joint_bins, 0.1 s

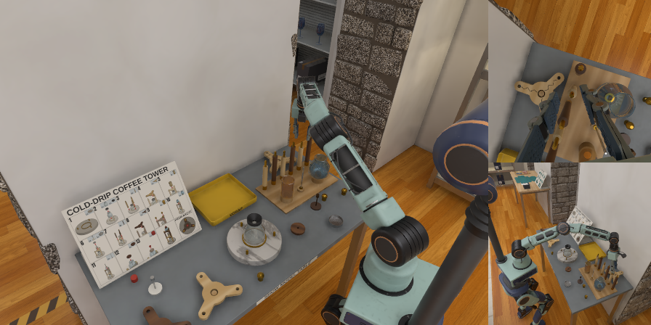R joints 26 62 -48 46 37 71 19, 531 -523 971, 6 -24 -97, -97 -23 0, 40. Torso joints 331. Base. Camera 62 721 1846, 42 -66 -62, -85 -53 -1

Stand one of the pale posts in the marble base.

127 130 129 132 128 123 127 66 128 128 128 128
